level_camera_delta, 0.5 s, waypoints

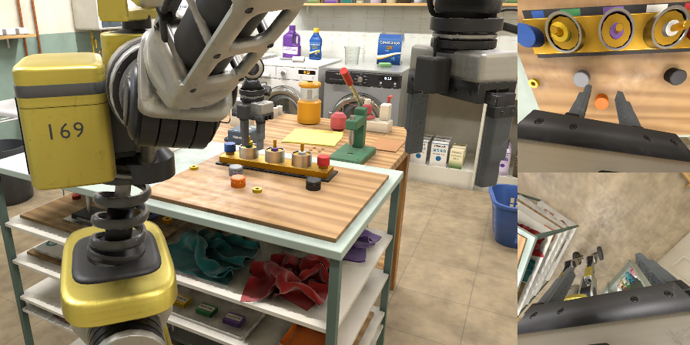R 213 168 511, 0 100 0, 33 0 -95, 110. L -18 369 1250, 0 100 0, 75 0 -66, 43. Base. Camera 482, 0 34 94, 100 0 0

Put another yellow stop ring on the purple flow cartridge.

R500500500 L512556403500500500500 B500500500
